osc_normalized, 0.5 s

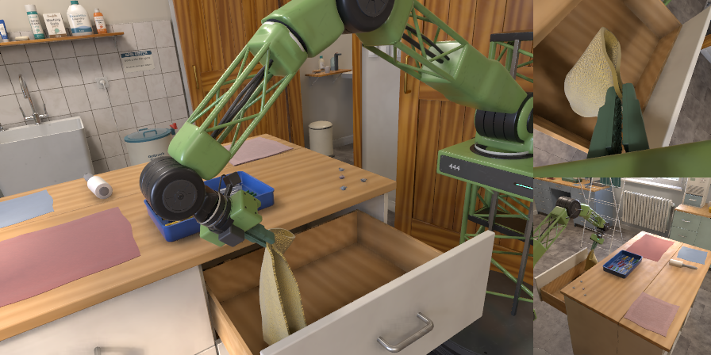R 877 21 903, -70 -2 -71, -58 59 56, 5. Base. Camera 1146 568 1284, -42 -83 -37, -87 48 -10

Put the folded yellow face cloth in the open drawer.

[-0.471, 0.053, -0.369, -0.002, -0.030, 0.016, 0.92, 0.000, 0.000, 0.000]
